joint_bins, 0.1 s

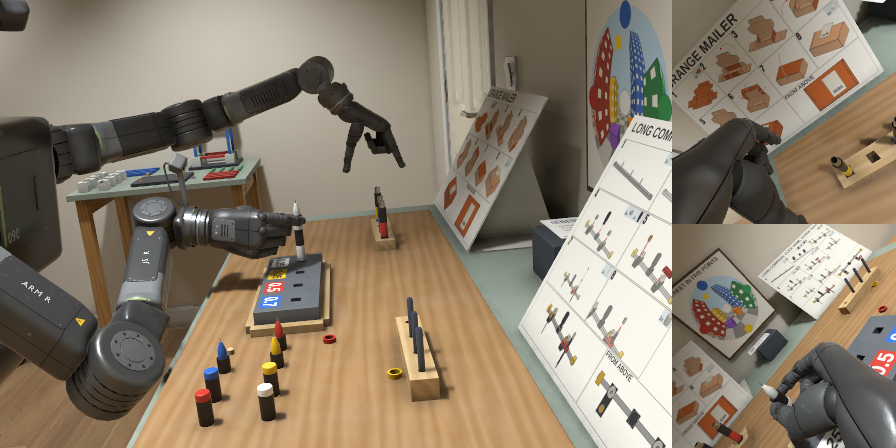R joints 50 2 -73 112 -37 -98 149, 490 93 114, 80 57 -18, 58 -82 0, 1, tips 15 36 123, 16 59 125, 7 45 62, -10 43 56, -22 42 51. L joints 96 53 -73 67 75 -70 13, 644 418 139, 0 0 -100, -100 0 0, 71, tips 16 12 123, 16 -104 124, 6 -44 74, -10 -40 66, -22 -39 60. Torso joints 232. Base. Camera 581 -996 371, -2 97 -24, 100 0 -10

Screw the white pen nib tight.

127 126 130 127 126 128 126 0 128 128 128 128 128 128 128 128 128 128 128 128 128 128 128 128 128 128 128 128 128 128 190 128 128 128 128 128 128 128 128 128 128 128 128 128 128 128 127 128 128 128
